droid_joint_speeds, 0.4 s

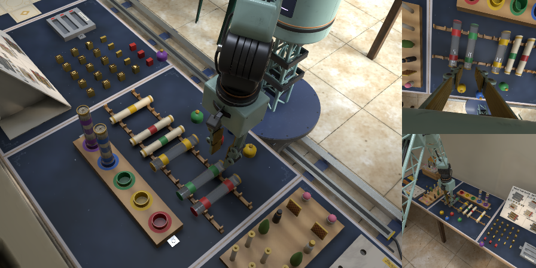R joints -27 53 97 -5 31 30, 757 350 83, -1 -5 -100, 3 -100 5, 41. Torso joints 224. Base. Camera 1202 711 896, -43 -43 -79, -75 66 5

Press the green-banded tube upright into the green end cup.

[0.01, 0.01, 0.05, 0.08, -0.12, -0.03, 0.77, 0.000, 0.000, 0.000, 0.000]
